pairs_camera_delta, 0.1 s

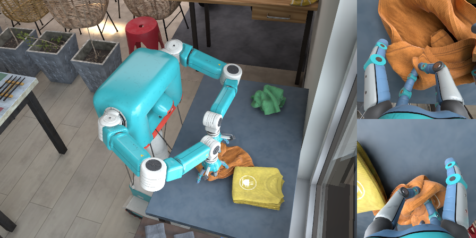R 155 251 1530, 13 66 74, -43 -64 64, 0, tips 0 3 121, 75 0 122, 0 16 121, -75 0 122. L 173 147 1621, 12 67 74, 49 61 -63, 0, tips 0 13 121, 75 0 122, 0 0 123, -75 0 122. Base. Camera 1369, -12 -66 -74

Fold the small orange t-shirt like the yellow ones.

R: position x=-4 y=+10 z=+2 rotation rx=+0.1 ry=-0.2 rz=+0.2 thumb thumb_x=+0 thumb_y=+25 thumb_z=-25 index index_x=+0 index_y=+0 index_z=+0 middle middle_x=+0 middle_y=-37 middle_z=-31 ring ring_x=-1 ring_y=+0 ring_z=-1 | L: position x=-4 y=+10 z=+2 rotation rx=-0.2 ry=-0.1 rz=+0.1 thumb thumb_x=+0 thumb_y=-28 thumb_z=-21 index index_x=+0 index_y=+0 index_z=+0 middle middle_x=+0 middle_y=+38 middle_z=-45 ring ring_x=+0 ring_y=+0 ring_z=+0
